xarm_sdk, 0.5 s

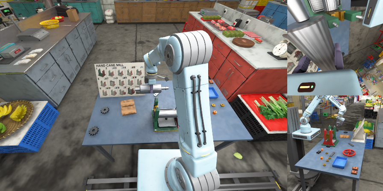R 489 135 275, -38 -1 -93, -92 -9 38, 59. Base. Head 0 49. Camera 18 185 779, 65 0 -76, 0 -100 0
arm.set_servo_cartesian([488.7, 135.0, 275.1, 157.8, 1.6, -84.9])
arm.set_gripper_position(700)
base.move(0.0, 0.0, 0.0)
head.move(-0.1, 49.3)

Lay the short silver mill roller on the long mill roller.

arm.set_servo_cartesian([435.7, 21.8, 299.6, 147.9, 0.6, -88.3])
arm.set_gripper_position(578)
base.move(-0.1, 0.0, 0.0)
